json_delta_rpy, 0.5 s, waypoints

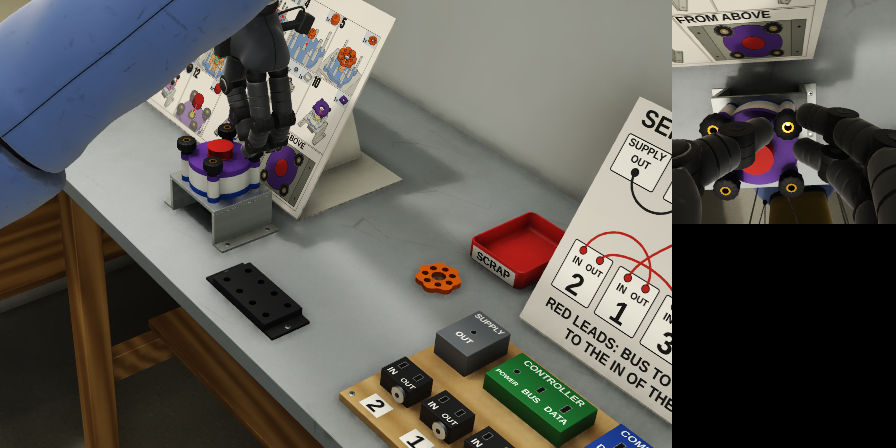R 647 -55 135, 0 0 -100, -23 -97 -1, 16, tips 0 -20 176, 15 19 178, -15 19 178. Camera -158 -977 832, 60 57 -56, 71 -70 5

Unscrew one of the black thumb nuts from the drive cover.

{"arm": {"position": {"x": 2.6, "y": -1.7, "z": 0.5}, "rotation": {"roll": 0.1, "pitch": 0.2, "yaw": -56.5}, "thumb": {"thumb_x": 0.0, "thumb_y": -0.3, "thumb_z": -0.3}, "index": {"index_x": 0.0, "index_y": 0.2, "index_z": -0.4}, "middle": {"middle_x": 0.0, "middle_y": 0.1, "middle_z": -0.2}}}
